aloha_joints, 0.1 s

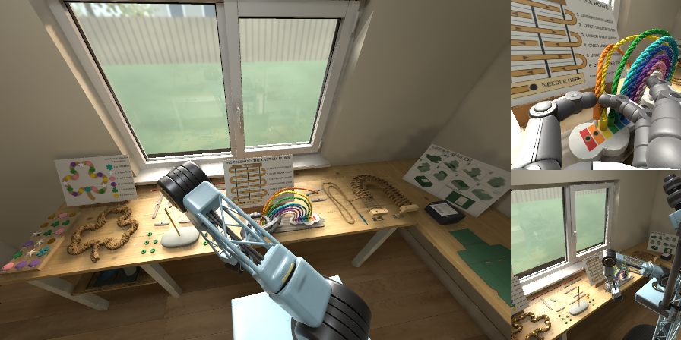R joints -44 66 -7 134 -105 87 -69, 573 47 92, 80 -59 -4, -59 -80 0, 2, tips 0 -11 159, 30 95 176, 0 15 161, -30 95 177. Torso joints 505. Base. Camera 23 188 906, 75 -14 -65, -19 -98 0
[-0.764, 1.154, -0.119, 2.336, -1.827, 1.511, -1.209, 0.02, 0.000, -0.011, 0.159, 0.030, 0.095, 0.176, 0.000, 0.015, 0.161, -0.030, 0.095, 0.177, 0.505, 0.000, 0.000, 0.000]

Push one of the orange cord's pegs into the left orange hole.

[-0.763, 1.152, -0.123, 2.335, -1.826, 1.513, -1.208, 0.00, 0.000, 0.006, 0.147, 0.030, 0.095, 0.176, 0.000, -0.012, 0.143, -0.030, 0.096, 0.176, 0.505, 0.000, 0.000, 0.000]
